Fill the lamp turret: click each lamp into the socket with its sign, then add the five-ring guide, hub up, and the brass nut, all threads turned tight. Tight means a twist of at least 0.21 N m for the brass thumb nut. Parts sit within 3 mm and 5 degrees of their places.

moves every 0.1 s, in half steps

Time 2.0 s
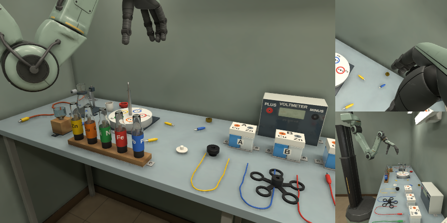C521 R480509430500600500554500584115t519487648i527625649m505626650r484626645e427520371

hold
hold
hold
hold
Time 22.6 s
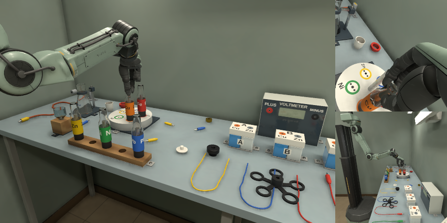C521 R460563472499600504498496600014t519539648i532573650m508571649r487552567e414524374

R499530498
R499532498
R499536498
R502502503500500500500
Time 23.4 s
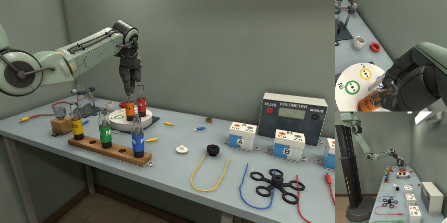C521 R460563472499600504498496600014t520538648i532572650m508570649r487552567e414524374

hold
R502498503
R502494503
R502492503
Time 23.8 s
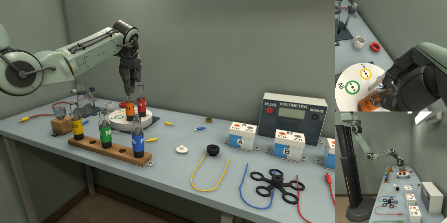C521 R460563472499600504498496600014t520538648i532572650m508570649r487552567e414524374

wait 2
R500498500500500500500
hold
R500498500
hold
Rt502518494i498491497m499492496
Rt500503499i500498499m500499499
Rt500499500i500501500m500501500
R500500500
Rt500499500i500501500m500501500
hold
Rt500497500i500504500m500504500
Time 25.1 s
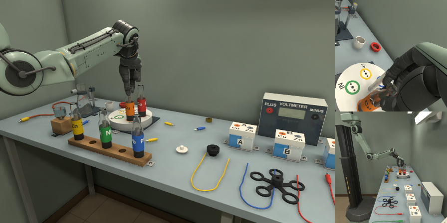C521 R460563472499600504498496600019t519535648i532575650m508573650r487552567e414524374

Rt500492500i499508500m500511500r500498505
Rt500490500i499509500m500513500r500499506
Rt500494500m500508500r500499506
Rt500499500r500499506
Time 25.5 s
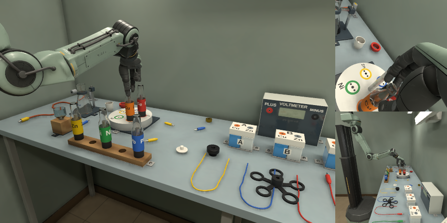C521 R460563472499600504498496600038t519527648i531583650m508585650r487551573e414524374

Rr500498505
R500488500r500498505
R501462502
R503442494502502499500
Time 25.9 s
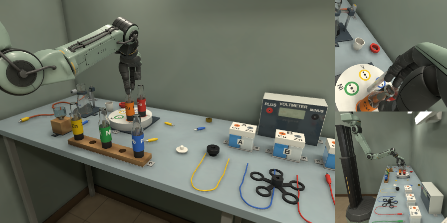C521 R460561472499600504497496600038t519528648i531584650m508585650r487549579e414524375

R508436470500508500500
R515448443498516501500
R521474421498522501500
R524498407498524501500
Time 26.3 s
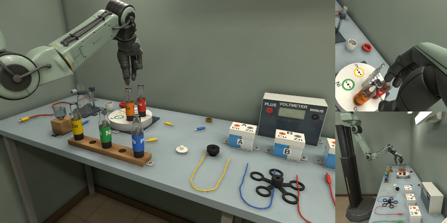C521 R463548463499600504506496600038t519528648i531584650m508585650r487548579e413526369

R526508402497526499500
R526512402496528500500
R524514403496526500500
R525514404496526500500
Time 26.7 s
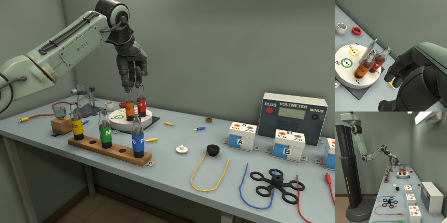C521 R468550441500600503526497596038t519528648i531584650m508585650r487548579e405530357

R527512403496526500500
R526514402497526499500
R524520403497526499500
R521532413496524500500
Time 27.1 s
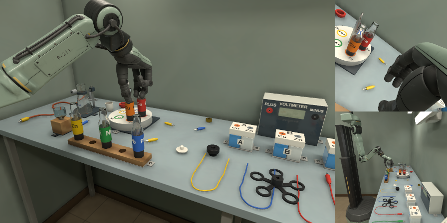C521 R474553417500600502547498588038t519528648i531584650m508585650r487548579e397532347

R517552437496518500500
R511564463497510499500
R505558485
R501540497
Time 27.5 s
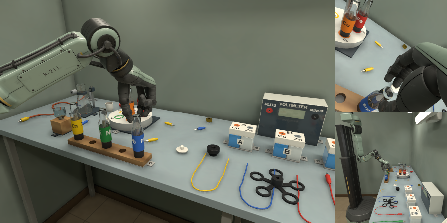C521 R477565408500600501555499584038t519528648i531584650m508585650r487548579e391533343

R500518500
R497506499500502500500
hold
R500500500
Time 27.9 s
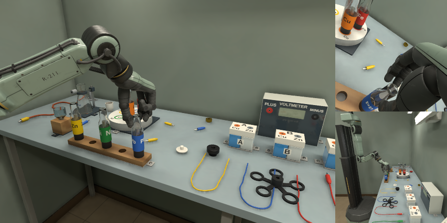C521 R477568408500600501555499583038t519528648i531584650m508585650r487548579e390533343

Rt500502500i500498500m500498500
Rt500504500i500495500m500495500
hold
Rt500503500i500495500m500495500
Rt500503500i500495500m500495500
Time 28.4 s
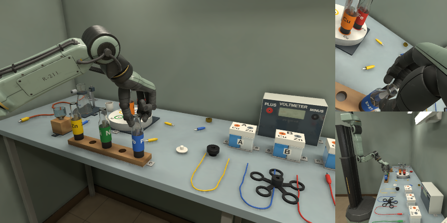C521 R477568408500600501555499583029t519532648i531579650m508580650r487548579e390533343

Ri500495500m500495500
Rt500503500i500495500m500495500
Rt500503500i500495500m500495500
Rt500504500i500495500m500495500
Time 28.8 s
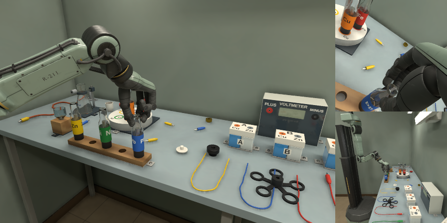C521 R477568408500600501555499583021t520534648i531574650m508574650r487548579e390533343

Rt500499500i499500500m500495500
Rt500503499i499498499m500499499
Rt501516496i498493498m499494497r500500498
Rt502524493i498489497m499492496r500500496
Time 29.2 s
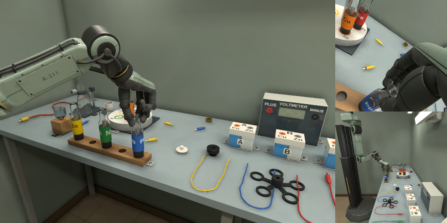C521 R477568408500600501555499583019t520534648i531572650m508571650r487548579e390533343

Ri498489496m499491496
R500492500t502522493i498487495m500489495r500500496
R500472500t502522493r500500497
R501450509500498500500t503523493r500500497
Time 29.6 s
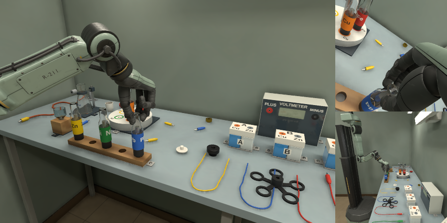C521 R477565408500600501555499583015t519537648i531571650m508571649r487548574e390533343

R503436529500496500500t503525492i498487496m499488495r500501497
R508438553500494500500t503528490i498486495m499487494r500501497
R514460580500490500500t503530488i497484494m499486493r500501497
R520482597500488500500t503530489r500501497
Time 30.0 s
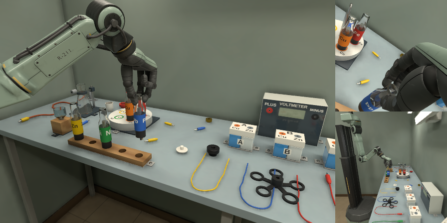C521 R478553419501600501551499586015t519537648i531571650m508571649r487549570e400532349

R521494603501488502500m499485493
R519498605503488501500
R519498605503486498500r500502499
R519498605502486499500
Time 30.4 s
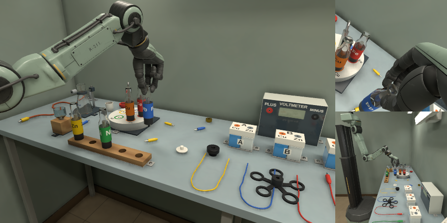C521 R483552442500600501542499591015t519537648i531571650m508571649r487551568e413528362

R518500606503488501500
R516500607504488500500
R511500607503488498500
R504498606503488498500
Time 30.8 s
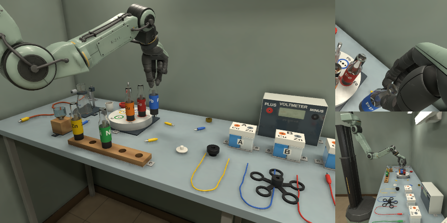C521 R487552466500600501533499594015t519537648i531571650m508571649r487552568e423520377

R494498605503488498500
R484498600503488498500
R473500588503488501500
R462500571503490501500
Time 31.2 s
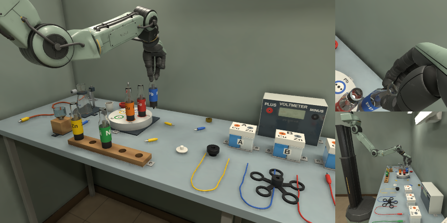C521 R483552488499600502524499597015t519537648i531571650m508571649r487552568e428510391

R454500552503492498500
R446500534503492498500
R439500519502492499500
R441506509503492501500
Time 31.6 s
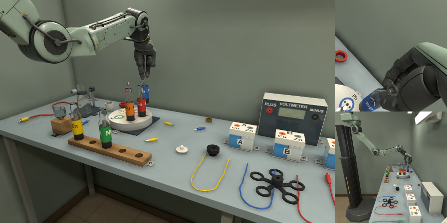C521 R472552497500600503518497598015t519537648i531571650m508571649r487552568e424510395

R450520501
R467524499500496500500
R483520498
R497512499
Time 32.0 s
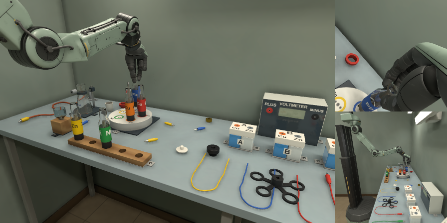C521 R464556497500600503514497599015t519537648i531571650m508571649r487552568e419513393

R502506499501500502500
hold
hold
hold
R497500499
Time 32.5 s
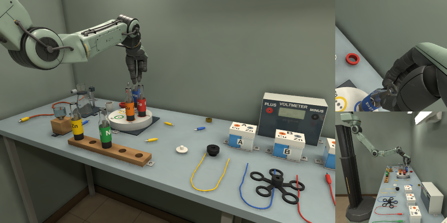C521 R464557497499600504514496599015t519537648i531571650m508571649r487552568e419513393

R496502498
R496504498
R499506498
R500506500
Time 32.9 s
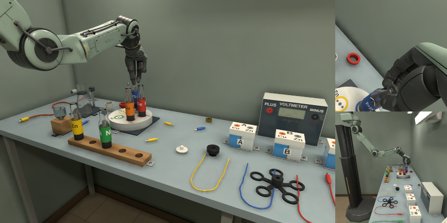C521 R463558497499600504514496599015t519537648i531571650m508571649r487552568e419514392

R500506500
R501506502499502498500
R502506503497506499500
R500504504497508502500
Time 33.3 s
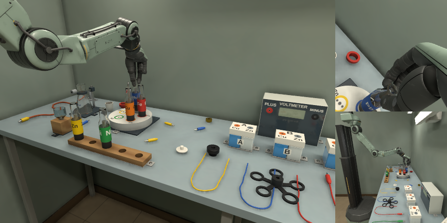C521 R464560497500600503517497599015t519537648i531571650m508571649r487552568e419513393

R499506503
R498508501
R500510500
R500510500
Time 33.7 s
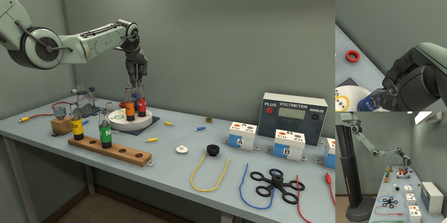C521 R464562498499600502519498598015t519537648i531571650m508571649r487552568e419513393

R500510500t504530489
R500510500
R499514498
R499518498
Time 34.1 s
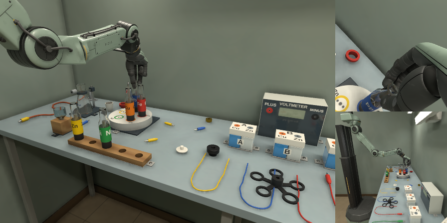C521 R464563498499600502519498598015t519537648i531571650m508571649r487552568e419513393

R499524498
R499528498
R499532498
R499536498
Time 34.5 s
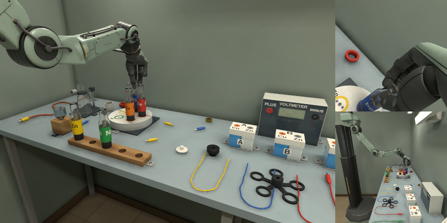C521 R464563498500600503519497598014t519538648i531571650m508571649r487552568e419513393

R498542497
R503504505500500500500
hold
hold
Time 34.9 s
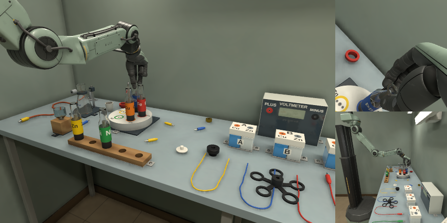C521 R464563498499600503519497598015t519536648i531570650m508569649r487552568e419513393

Ri498486495m499488494
hold
hold
R502500503
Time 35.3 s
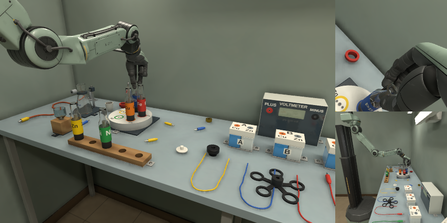C521 R464563498499600503519497598014t520536648i532569650m508570649r487552568e419513393

R502494503
hold
hold
R500500500500500500500
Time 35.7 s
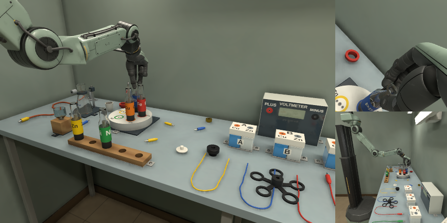C521 R464563498499600502519498598014t520536648i532570650m508570649r487552568e419513393

hold
hold
hold
R500500500
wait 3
Rt502522493i497490496m499491496
Rt500507498i499497499m500497499
Rt500499500i500501500m500501500
hold
Ri500501500m500501500
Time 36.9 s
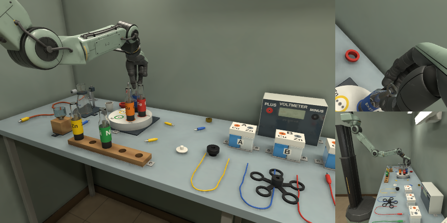C521 R464563498499600502519498598019t520534649i532572650m508572650r487552568e419513393

Rt500500499
Rt500497500i500503500m500503500
Rt500494500i500510500m500509500r500498504
Rt500491500i499514499m500514500r500499506
Rt500494500i499510500m500510500r500499506
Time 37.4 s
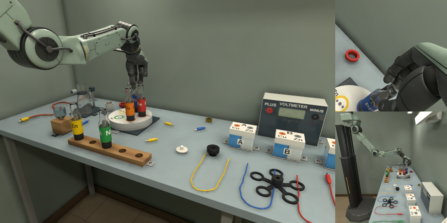C521 R464563498499600502519498598037t520527648i532583650m508583650r487551572e419513393

Rt500498500i499504500r500499506
Rt500501500r500498505
R500494500r500498505
R502470503t500501500
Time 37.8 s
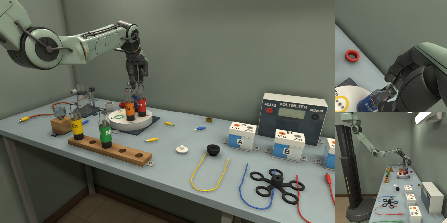C521 R464562498499600502519498598039t520527648i531585650m508585650r487548579e419513393

R500444500
R496434477500502500500
R489442449
R482468422500504500500
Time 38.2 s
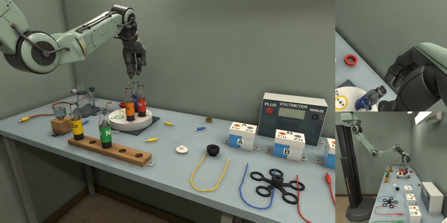C521 R462549491500600503520497598038t520527648i531585650m508585650r487548579e418515390

R480492407498506501500
R477506402496506500500
R477510402497506499500
R477512402498506501500
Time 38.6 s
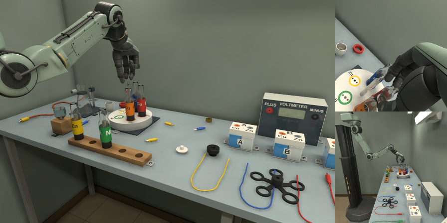C521 R458549472501600503524497597038t520527648i531585650m508585650r487548579e410525374

R476512400497504502500
R478512399496504500500
R479512401496506500500
R477512402497506502500
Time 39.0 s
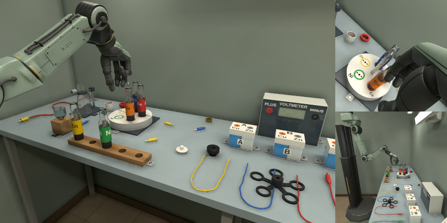C521 R452551448500600502529498596038t520527648i531585650m508585650r487548579e400531358

R477512402498506501500
R477516402497506499500
R479526408
R485546430497504502500
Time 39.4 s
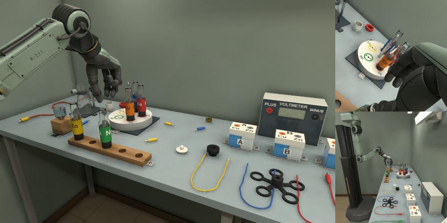C521 R447556427501600501532498595038t520527648i531585650m508585650r487548579e388533342

R490564455
R495560480
R500546496
R500524500
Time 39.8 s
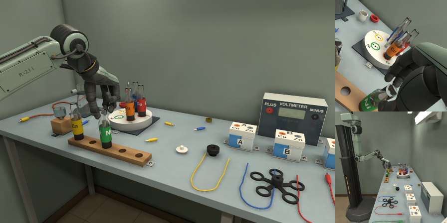C521 R446567423500600500533500594038t520527648i531585650m508585650r487548579e381533336

hold
hold
Rt500501500i500498500m500499500
Rt500504500i500495500m500496500
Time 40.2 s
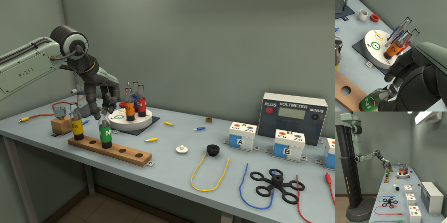C521 R446568423500600500533500594038t520527648i531584650m508585650r487548579e381533335

Ri500495500
Rt500504500i500495500m500496500
Rt500503500i500495500m500496500
Rt500503500i500495500m500496500
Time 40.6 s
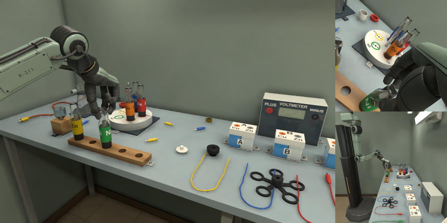C521 R446568423500600500533500594027t520532648i531577650m508579650r487548579e381533335

Rt500503500i500495500m500496500
Rt500504500i500495500m500496500
Ri500495500m500496500
Rt499501500i500494500m500496500
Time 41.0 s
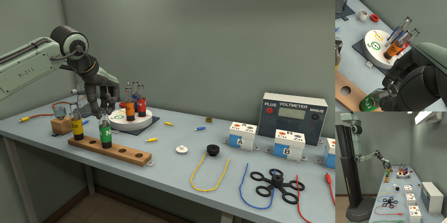C521 R446568423500600500533500594020t520535649i531573650m508575650r487548579e381533335

Rt500499500i500499500m500496500
Rt500499500m500495500
Ri499501499m500495500
Rt501510498i499494498m500498499
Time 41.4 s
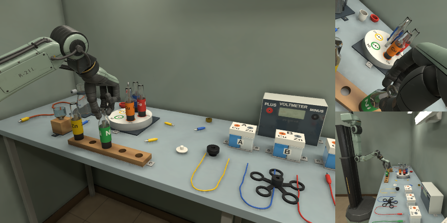C521 R446568423500600500533500594019t520533649i531571650m508570650r487548579e381533335

Rt502521494i498488496m500494496r500500497
Ri498489497r500500496
R500496500t502522494i498489497m499492496
R500478500t502522493i498488496m499491496r500500497
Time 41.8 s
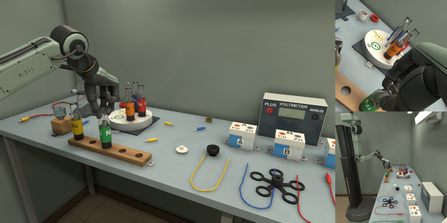C521 R446567423500600500533500594015t519536648i531570650m508571649r487548576e381533335

R500456504500498500500r500500497
R501438522502492499500t502523492i497487495m500490495r500500497
R499436547500486500500r500501497
R499454574500478500500t503526492i497486495m499489495r500501497
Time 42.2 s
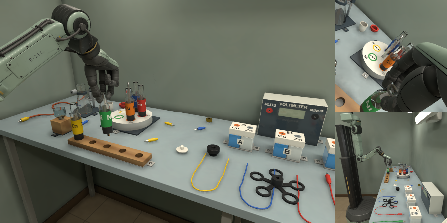C521 R446554430500600501526499597015t519536648i531570650m508571649r487549572e387533342

R498478596500470500500t504529490i497484494m499487494r500501497
R499492605501466502500t504530489i497483494r500501497
R498496608501466502500
R497498606503468501500r500501498
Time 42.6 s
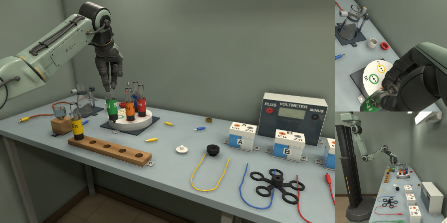C521 R446552454500600500500500600014t519537648i532569650m508571649r487550568e401531359

R499498605503468501500
R500500602503468501500
R498506596504470502500
R499516570504478502500
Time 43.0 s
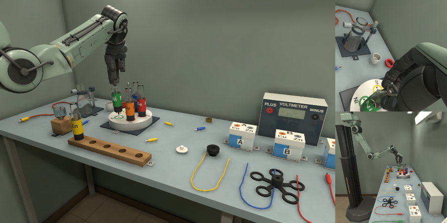C521 R446553473499600500479499598014t519537648i532569650m508571649r487551568e412523377

R501524541503488501500
R500522516502494499500
R499514503
hold
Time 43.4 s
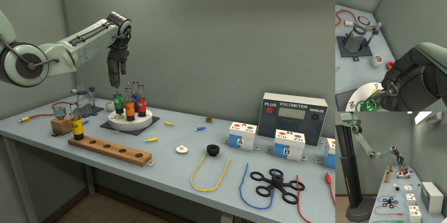C521 R445557479498600501473499596014t519537648i532569650m508571649r487551568e414521381

R501502497
hold
Rt505530489i496483492r500501500
R500500500
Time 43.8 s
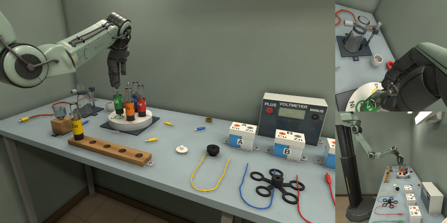C521 R446558479498600501473498596014t519537648i531569650m508571649r487551567e413521381

R494500501
R490500503
R490500503
R492502502
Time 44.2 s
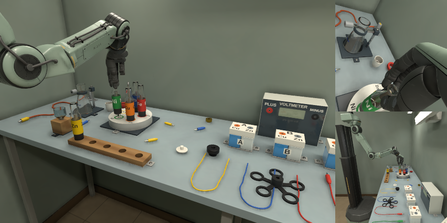C521 R444558480498600501473498596014t519537648i531569650m508571649r487552567e413522381

R496504500
R500506500
R500508500
R503508498502506503500
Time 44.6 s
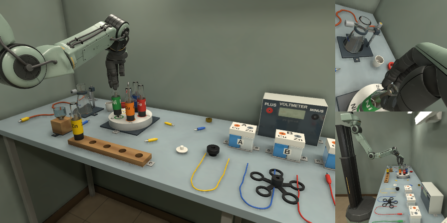C521 R444559480498600502474498596014t519537648i531569650m508571649r487552567e412522381

R508506498503514505500t506530489i496483493
R511506496502516508500
R507510496500510504500
R502516499
